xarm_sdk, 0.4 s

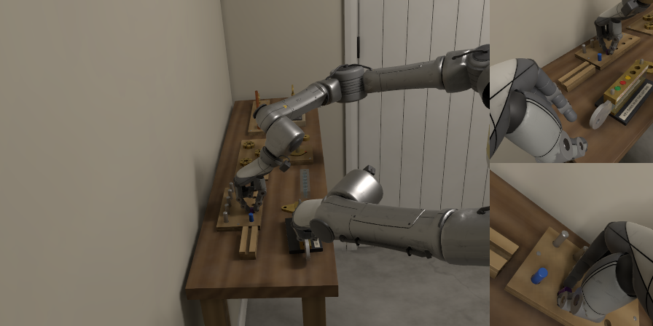R 738 -91 36, 0 0 -100, 100 1 0, 0, tips 17 40 134, 17 63 135, 7 48 76, -11 44 67. L 558 189 136, -16 -38 -91, -92 39 0, 12, tips 15 -31 134, 16 -71 136, 7 -47 80, -11 -44 71. Base. Camera 579 1118 810, 12 -88 -46, -99 -8 -10
right.set_servo_cartesian([738.5, -91.2, 35.6, 179.8, 0.2, 90.4])
right.set_gripper_position(0)
right.move_thumb(16.8, 39.9, 134.1)
right.move_index(17.4, 63.0, 134.8)
right.move_middle(6.9, 47.6, 76.2)
right.move_ring(-10.5, 43.6, 67.4)
left.set_servo_cartesian([557.8, 189.0, 136.4, -179.8, -24.4, -113.2])
left.set_gripper_position(98)
left.move_thumb(15.3, -30.7, 134.0)
left.move_index(16.4, -70.8, 135.5)
left.move_middle(7.1, -47.0, 79.8)
left.move_ring(-11.0, -43.9, 70.9)
base.move(0.0, 0.0, 0.0)

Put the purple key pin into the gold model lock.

right.set_servo_cartesian([721.4, -81.0, 94.4, 179.9, 0.2, 91.4])
right.move_thumb(17.9, 49.4, 130.9)
right.move_index(19.1, 53.1, 132.0)
right.move_middle(6.9, 47.7, 71.1)
right.move_ring(-10.5, 44.6, 62.3)
left.set_servo_cartesian([557.7, 189.2, 136.5, -179.8, -24.3, -113.2])
left.set_gripper_position(96)
left.move_thumb(15.3, -30.5, 134.2)
left.move_index(15.9, -70.3, 134.6)
left.move_middle(7.1, -47.1, 79.7)
left.move_ring(-11.0, -44.0, 70.5)
